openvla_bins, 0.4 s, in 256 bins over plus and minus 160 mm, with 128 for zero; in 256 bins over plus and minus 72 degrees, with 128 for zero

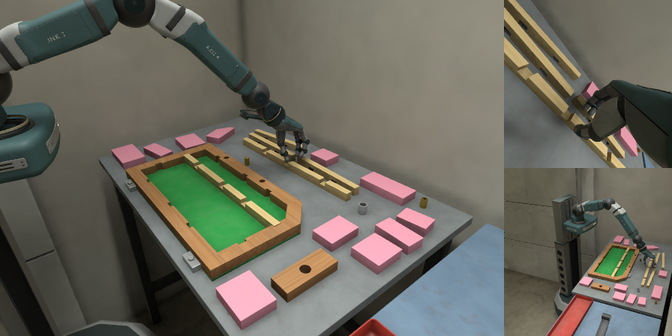R 124 -39 1048, 15 93 33, 81 -31 50, 31, tips 15 24 124, 21 69 126, 4 70 125. Base. Camera 524, -5 -88 -48

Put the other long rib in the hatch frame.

128 130 129 128 128 128 82 128 128 128 128 128 128 128 128 128 128 128 128
